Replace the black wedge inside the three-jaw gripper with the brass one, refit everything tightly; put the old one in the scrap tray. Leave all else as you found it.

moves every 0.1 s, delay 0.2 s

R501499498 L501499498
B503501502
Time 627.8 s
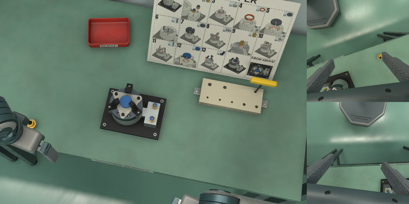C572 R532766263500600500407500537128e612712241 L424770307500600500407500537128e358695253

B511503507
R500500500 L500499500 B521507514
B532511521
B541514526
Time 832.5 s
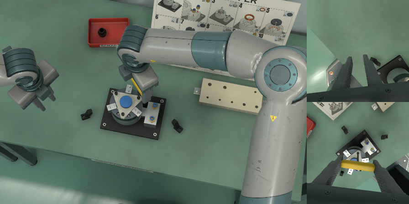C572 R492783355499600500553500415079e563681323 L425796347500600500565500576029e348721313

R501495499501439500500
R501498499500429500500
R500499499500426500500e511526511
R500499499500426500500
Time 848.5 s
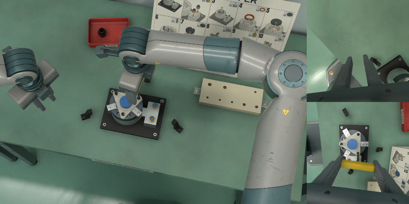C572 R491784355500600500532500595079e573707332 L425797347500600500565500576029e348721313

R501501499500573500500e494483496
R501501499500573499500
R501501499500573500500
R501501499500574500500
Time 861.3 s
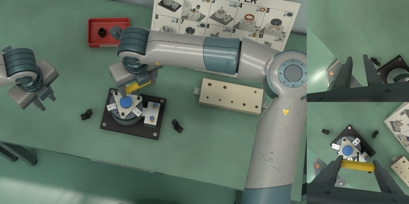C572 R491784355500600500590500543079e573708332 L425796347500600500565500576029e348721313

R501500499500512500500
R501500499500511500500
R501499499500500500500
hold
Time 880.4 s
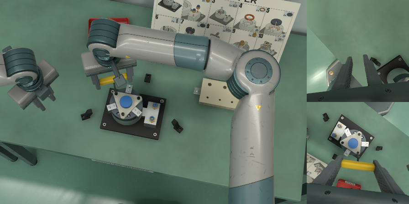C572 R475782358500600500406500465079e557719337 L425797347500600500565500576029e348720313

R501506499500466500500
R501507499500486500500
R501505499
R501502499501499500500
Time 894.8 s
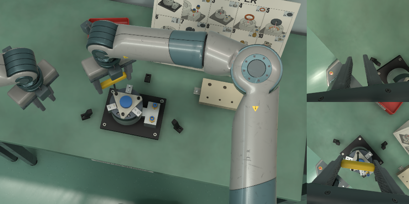C572 R474784358500600500587500549079e555705334 L425796347500600500565500576029e348721313

R501501500500575500500
R501501500500576500500
R501501499501577500500
R501500499501572499500
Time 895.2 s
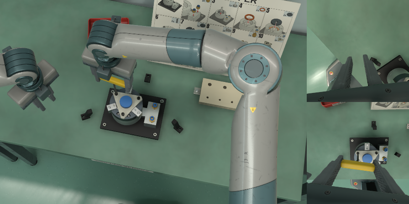C572 R474784358500600499590500456079e553698332 L425796347500600500565500576029e348721313

R501496499501545499500
R501493499501511499500
R501492500501473500500
R501494500501447500500
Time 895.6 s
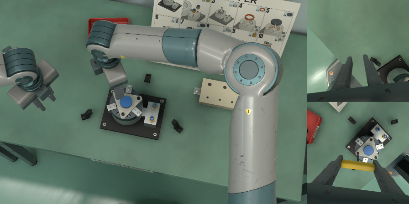C572 R474784358500600500539500408079e551692329 L425797347500600500565500576029e348721313

R501497498500432500500
R500499498500427500500
R500499498500426500500
R501499499500425500500e504520507
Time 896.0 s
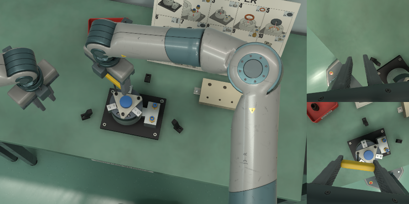C572 R475783358500600500577500436079e553695330 L425796347500600500565500576029e348720313

R501499499500425500500
R501499499500425500500
R501499498500426500500
R501499498500426500500
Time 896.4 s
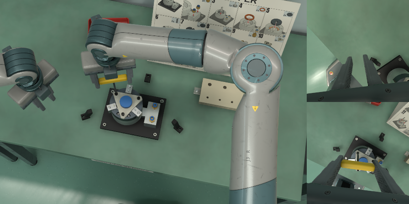C572 R474783358500600500596500528079e555701333 L425796347500600500565500576029e348720313

R501499498500425500500
R501499498500425500500e501515504
R501499499500425500500
R501499498500426500500
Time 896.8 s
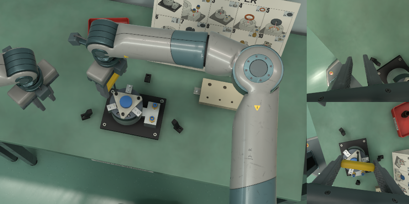C572 R474783358500600500540500592079e556707334 L425796347500600500565500576029e348720313

R501499499500426500500
R501499499500426500500
R501500499500426500500
R501499499500427500500
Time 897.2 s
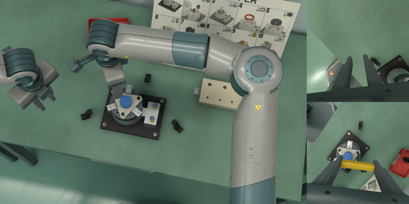C572 R474782358500600500456500590079e557712336 L425796347500600500565500576029e348720313

R501499498500428500500e498510502
R501499499501429500500
R501499499501429500500
R501499499501429500500
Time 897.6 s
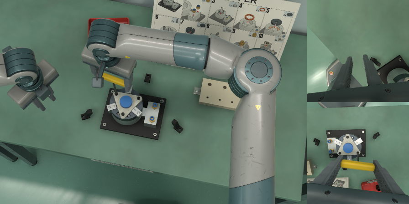C572 R475783358500600500404500526079e557716336 L425797347500600500565500576029e348720313

R501499499500429499500
R502499499500429499500
R501501499500443500500
R501505499500465500500
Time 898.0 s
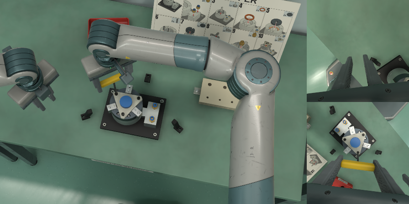C572 R475783358500600500410500456079e557719337 L425796347500600500565500576029e348720313

R501507499
R501505499
hold
hold
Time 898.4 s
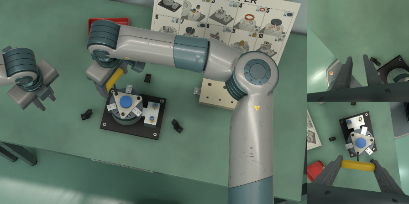C572 R475784358500600500444500417079e557722337 L425796347500600500565500576029e348720313

R501500499501523500500
R501500499501545500500e500494499
R501501498501563500500
R501501499501568500500
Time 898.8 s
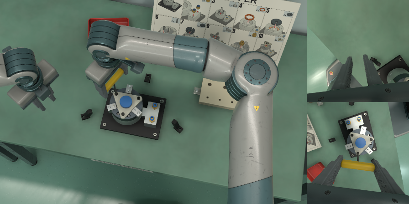C572 R475784358500600500435500424079e557722337 L425796347500600500565500576029e348720313

R501501499501569500500
R501501499500569500500
R501501499500570500500
R501501499500570500500e498492499
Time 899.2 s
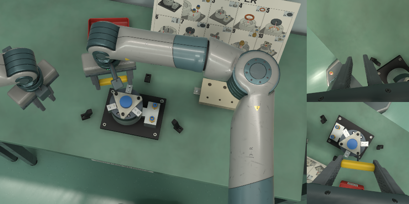C572 R475784358500600500400500492079e557719337 L425796347500600500565500576029e348721313

R501501499501570500500
R501501499501569500500
R501501499501569500500
R501501499500567500500
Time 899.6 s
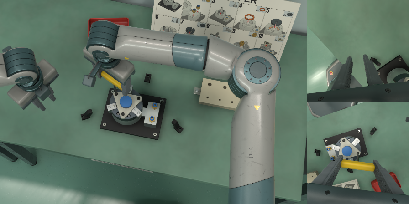C572 R474784358500600500419500559079e557716336 L425796347500600500565500576029e348720313

R501501499500557500500
R501501499501545500500
R501500499501535500500
R501500499501531500500e498494499
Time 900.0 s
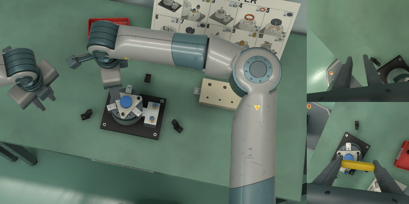C572 R474784358500600500482500598079e557713336 L425797347500600500565500576029e348720313

R501500499500530500500
R501500499500530500500
R501500499500530500500
R501501499501530500500
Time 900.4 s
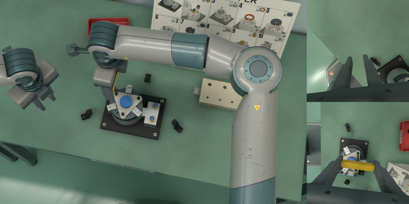C572 R474784358500600500526500597079e556711335 L425796347500600500565500576029e348720313

R501501499501530500500
R501501499501530500500
R501501499500530500500
R500501500500530500500
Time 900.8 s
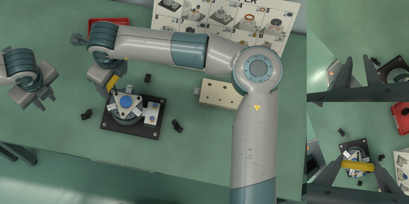C572 R474784358500600500557500582079e556709335 L425796347500600500565500576029e348720313

R500501499500530500500
R501501499501530500500e496492498
R501501499501531500500
R501501499501530500500
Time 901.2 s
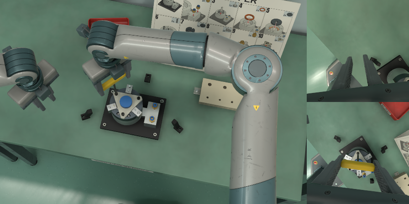C572 R474784358500600500582500558079e556708335 L425796347500600500565500576029e348720313

R501501499500525500500
R501501499500518500500
R501501499500513500500
R501501499501512500500
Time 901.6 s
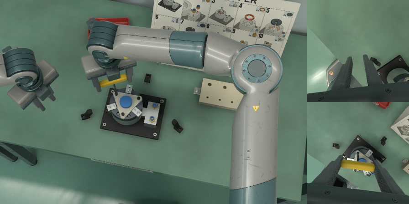C572 R474784358500600500595500530079e555705334 L425796347500600500565500576029e348721313

R501499499500498500500
hold
hold
hold
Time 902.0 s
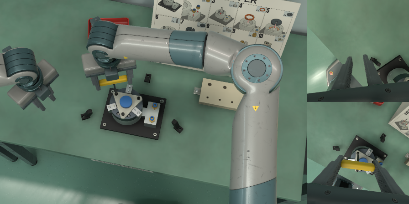C572 R474784358500600500597500523079e555704334 L425797347500600500565500576029e348721313

hold
R501498499501496500500
R501497499500493500500
R501491499500493500500
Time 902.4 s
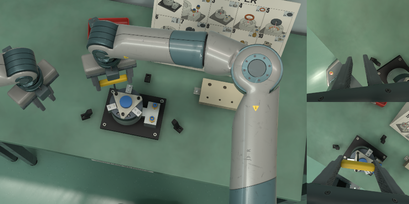C572 R474784358500600500596500527079e555705334 L425796347500600500565500576029e348721313

R501484498500495500500
R503476493501495500500
R505472486501493500500
R510476473501488500500
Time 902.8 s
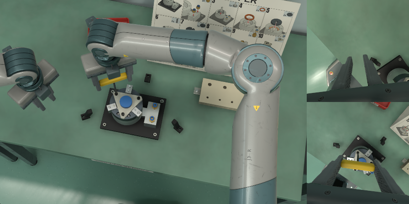C572 R474782358500600500594500533079e555704334 L425797347500600500565500576029e348721313

R513484462500484500500
R515498460500483500500
R513509464499485500500
R509518476499489500500
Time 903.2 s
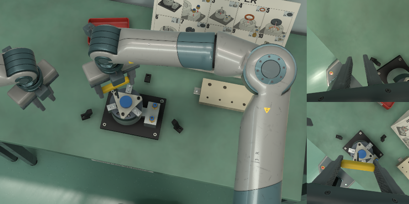C572 R477774349500600501588500547079e560699332 L425796347500600500565500576029e348721313

R505520486
R502514494
hold
hold
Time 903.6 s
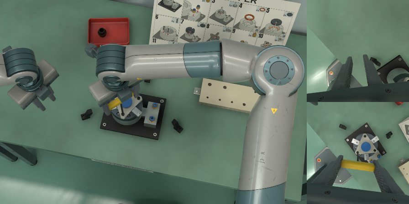C572 R480779342500600501582500557079e564701332 L425796347500600500565500576029e348721313

hold
hold
hold
R501500499500497500500
R501500499500494500500
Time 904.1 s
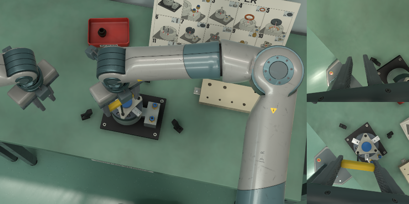C572 R480781341500600500582500557079e564702332 L425796347500600500565500576029e348721313

R501502499500494500500
R501504499500496500500
R501506499
R501506499
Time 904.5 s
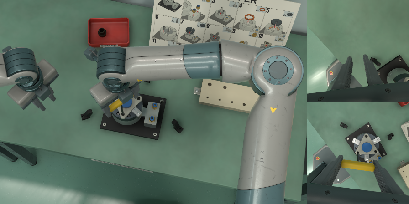C572 R480782342500600500579500561079e564703332 L425796347500600500565500576029e348721313

hold
R501501499
hold
hold
R501501499500523500500
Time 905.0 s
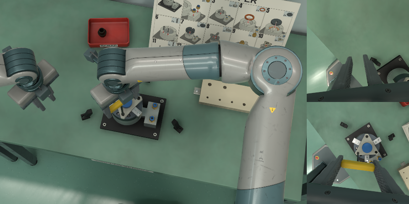C572 R480783342500600500578500562079e564704333 L425796347500600500565500576029e348721313

R501501499500547500500e496488497
R501501499500566500500
R501501499500572500500
R501501499500574500500
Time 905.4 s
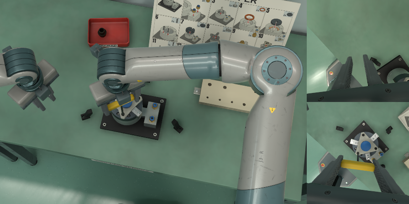C572 R480783342500600500593500536079e564703332 L425796347500600500565500576029e348721313

R501501499500576500500
R501501499500577500500e490477492
R501501499500575499500
R501498499500551499500
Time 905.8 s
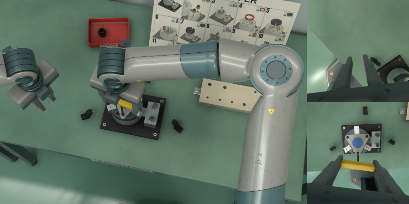C572 R480783342499600500593500463079e563696330 L425797347500600500565500576029e348720313

R500494499500518499500
R501492499501479500500
R501493499500450500500
R501497499500434500500
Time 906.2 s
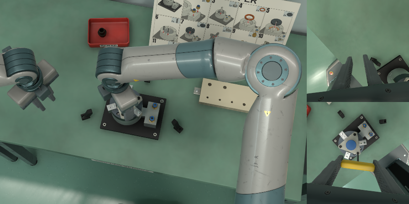C572 R480783342500600500552500414079e560689328 L425797347500600500565500576029e348721313

R501499499500427500500
R500499499500426500500
R501499498500425500500
R501499498500425500500e504520506
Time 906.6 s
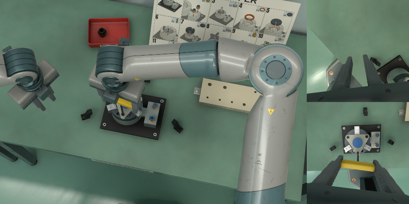C572 R480782342500600500597500474079e562695330 L425796347500600500565500576029e348720313

R501499498500426500500
R501499499500426501500
R501499499500426500500
R501499499500426500500
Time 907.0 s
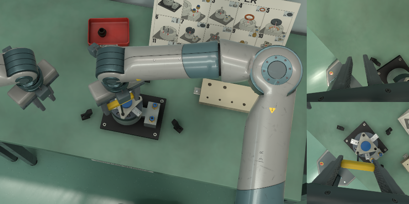C572 R480781342500600500588500548079e563702332 L425797347500600500565500576029e348721313

R501499499500425500500e500518505
R501499499500425500500
R501499499500425500500
R501500499500426500500
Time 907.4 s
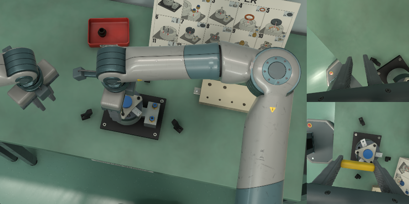C572 R480781342500600500509500600079e564708334 L425796347500600500565500576029e348721313

R501499498500426500500e500514503
R501499499500426500500
R501499499500427500500
R501500499500428500500
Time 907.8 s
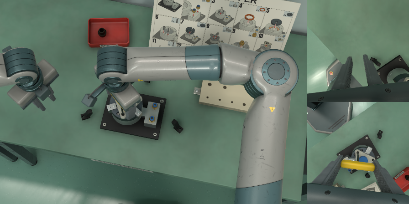C572 R480782342500600500430500571079e565714335 L425797347500600500565500576029e348721313

R501499499501429500500
R501499499501429500500e498511502
R501499498501429500500
R501499498500429499500
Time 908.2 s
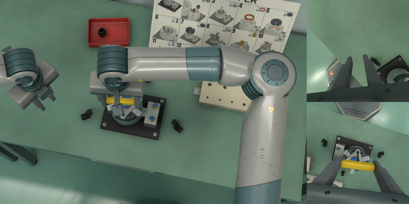C572 R480782342500600500400500506079e565718336 L425796347500600500565500576029e348721313

R501499499500429499500
R501501499500439499500
R500505499500461500500
R501507499
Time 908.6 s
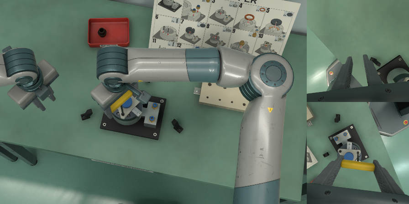C572 R480782342500600500436500423079e564721336 L425796347500600500565500576029e348720313

hold
R501502499501499500500
hold
hold
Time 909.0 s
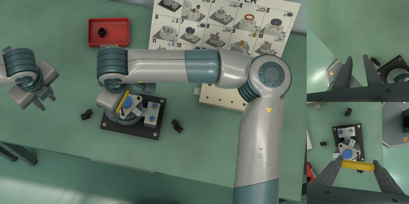C572 R480783342500600500456500410079e564724337 L425796347500600500565500576029e348720313

hold
R501501499500524501500e502480497
R501501499500547501500
R501501499500566501500e502475496
